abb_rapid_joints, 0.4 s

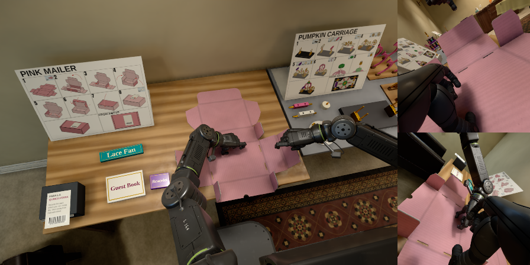R joints 26 55 -49 107 94 -49 -55, 410 -130 145, 2 19 -98, 19 96 19, 31, tips 12 10 91, 13 69 91, 5 37 63, -8 33 55, -18 33 50. L joints 41 11 -61 42 106 -58 -85, 479 13 10, -17 -29 -94, -8 96 -28, 31, tips 13 -9 91, 13 -69 91, 6 -37 63, -9 -33 55, -18 -33 50. Torso joints 810. Base. Camera 176 286 925, 41 -14 -90, -20 -98 6
T_ROB_R: MoveAbsJ [25.6,55.2,-49.5,107.0,93.7,-48.6,-54.7], vmax, fine, tool0;
T_ROB_R: g_MoveTo 30.6;
T_ROB_R: Set_thumb [12.4,9.6,91.0];
T_ROB_R: Set_index [12.8,69.0,91.1];
T_ROB_R: Set_middle [5.3,36.6,62.5];
T_ROB_R: Set_ring [-8.4,33.3,55.4];
T_ROB_R: Set_little [-17.8,32.6,50.3];
T_ROB_L: MoveAbsJ [40.7,11.1,-60.6,42.3,105.7,-58.4,-85.5], vmax, fine, tool0;
T_ROB_L: g_MoveTo 31.1;
T_ROB_L: Set_thumb [12.9,-9.5,90.7];
T_ROB_L: Set_index [12.8,-69.4,91.2];
T_ROB_L: Set_middle [5.5,-37.0,62.5];
T_ROB_L: Set_ring [-8.6,-33.4,55.4];
T_ROB_L: Set_little [-18.2,-33.2,50.0];
Set_torso [809.5];
Set_base [0.0,0.0,0.0];

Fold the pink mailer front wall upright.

T_ROB_R: MoveAbsJ [22.2,55.8,-53.1,120.7,58.7,-46.4,-12.2], vmax, fine, tool0;
T_ROB_R: Set_thumb [12.5,9.9,90.9];
T_ROB_R: Set_index [13.3,69.3,91.3];
T_ROB_R: Set_middle [5.3,36.6,62.6];
T_ROB_R: Set_ring [-8.4,33.7,55.8];
T_ROB_R: Set_little [-17.0,33.0,49.8];
T_ROB_L: MoveAbsJ [40.5,9.3,-59.3,37.5,107.4,-59.8,-89.9], vmax, fine, tool0;
T_ROB_L: g_MoveTo 35.0;
T_ROB_L: Set_thumb [8.9,-4.5,89.7];
T_ROB_L: Set_index [12.8,-69.7,91.0];
T_ROB_L: Set_ring [-8.6,-33.5,56.0];
T_ROB_L: Set_little [-18.1,-33.2,49.9];
Set_torso [808.4];
Set_base [0.2,-0.1,0.0];
